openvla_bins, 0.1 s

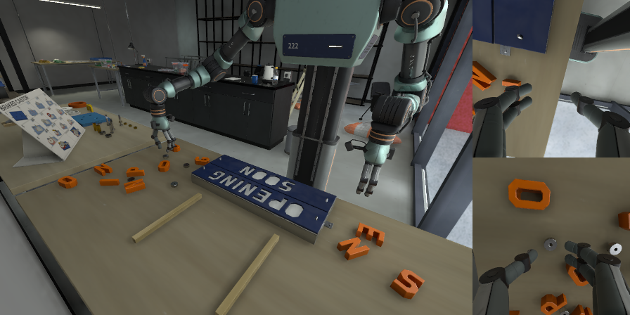R -331 -49 981, 1 90 44, 89 19 -41, 41, tips 0 -30 145, 12 29 147, -12 29 147. L 400 84 666, -2 88 47, 47 -40 78, 60, tips 0 39 146, 12 -38 146, -12 -38 147. Base. Camera 479, 3 -89 -46

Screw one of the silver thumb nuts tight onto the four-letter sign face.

128 135 132 128 128 128 84 128 128 128 128 128 128 128 128 128 128 128 128 128 128 128 121 128 128 128 128 128 128 128 128 128 128 128 128
